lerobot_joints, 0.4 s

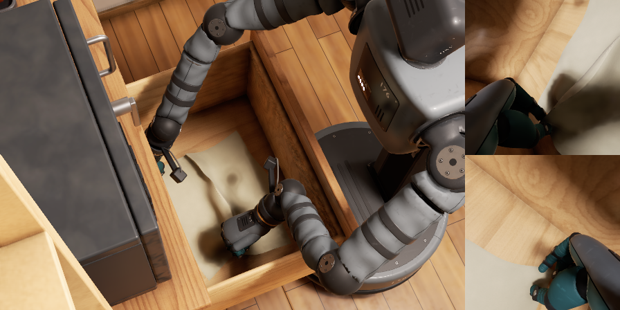R joints 62 21 -120 49 67 -26 56, 501 -175 446, -24 0 -97, 97 0 -24, 9, tips 15 32 124, 14 69 127, 6 44 74, -10 40 66, -22 39 59. L joints 57 17 -121 90 9 -72 98, 379 56 473, 5 25 -97, -98 20 0, 0, tips 14 -42 124, 16 -56 127, 6 -45 63, -10 -43 56, -22 -42 51. Torso joints 535. Camera 580 446 2126, -15 -33 -93, -93 38 1
{"right_j1.pos": 62.4, "right_j2.pos": 21.5, "right_j3.pos": -120.0, "right_j4.pos": 48.8, "right_j5.pos": 66.9, "right_j6.pos": -26.1, "right_j7.pos": 56.3, "right_grip.pos": 10, "right_thumb_x.pos": 14.7, "right_thumb_y.pos": 31.9, "right_thumb_z.pos": 124.4, "right_index_x.pos": 14.3, "right_index_y.pos": 68.8, "right_index_z.pos": 126.6, "right_middle_x.pos": 6.4, "right_middle_y.pos": 44.0, "right_middle_z.pos": 74.0, "right_ring_x.pos": -9.8, "right_ring_y.pos": 40.4, "right_ring_z.pos": 65.8, "right_little_x.pos": -21.6, "right_little_y.pos": 39.3, "right_little_z.pos": 59.2, "left_j1.pos": 56.5, "left_j2.pos": 16.7, "left_j3.pos": -121.4, "left_j4.pos": 90.5, "left_j5.pos": 8.9, "left_j6.pos": -71.7, "left_j7.pos": 98.4, "left_grip.pos": 0, "left_thumb_x.pos": 13.9, "left_thumb_y.pos": -42.5, "left_thumb_z.pos": 124.1, "left_index_x.pos": 16.3, "left_index_y.pos": -55.6, "left_index_z.pos": 126.6, "left_middle_x.pos": 6.3, "left_middle_y.pos": -44.8, "left_middle_z.pos": 63.0, "left_ring_x.pos": -9.7, "left_ring_y.pos": -43.2, "left_ring_z.pos": 55.8, "left_little_x.pos": -21.6, "left_little_y.pos": -41.6, "left_little_z.pos": 51.0, "t1.pos": 534.6}

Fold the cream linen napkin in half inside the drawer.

{"right_j1.pos": 63.9, "right_j2.pos": 27.6, "right_j3.pos": -119.1, "right_j4.pos": 64.3, "right_j5.pos": 43.9, "right_j6.pos": -33.3, "right_j7.pos": 81.9, "right_grip.pos": 14, "right_thumb_x.pos": 14.6, "right_thumb_y.pos": 25.7, "right_thumb_z.pos": 124.4, "right_index_x.pos": 14.7, "right_index_y.pos": 67.5, "right_index_z.pos": 125.8, "right_middle_x.pos": 6.4, "right_middle_y.pos": 43.9, "right_middle_z.pos": 74.0, "right_ring_x.pos": -9.8, "right_ring_y.pos": 40.5, "right_ring_z.pos": 65.9, "right_little_x.pos": -21.4, "right_little_y.pos": 39.3, "right_little_z.pos": 59.3, "left_j1.pos": 56.5, "left_j2.pos": 16.7, "left_j3.pos": -121.4, "left_j4.pos": 90.5, "left_j5.pos": 8.9, "left_j6.pos": -71.8, "left_j7.pos": 98.4, "left_grip.pos": 0, "left_thumb_x.pos": 21.7, "left_thumb_y.pos": -84.2, "left_thumb_z.pos": 97.5, "left_index_x.pos": 26.5, "left_index_y.pos": -9.0, "left_index_z.pos": 95.3, "left_middle_x.pos": 6.3, "left_middle_y.pos": -44.8, "left_middle_z.pos": 62.9, "left_ring_x.pos": -9.8, "left_ring_y.pos": -43.5, "left_ring_z.pos": 55.6, "left_little_x.pos": -21.1, "left_little_y.pos": -41.1, "left_little_z.pos": 51.4, "t1.pos": 534.7}
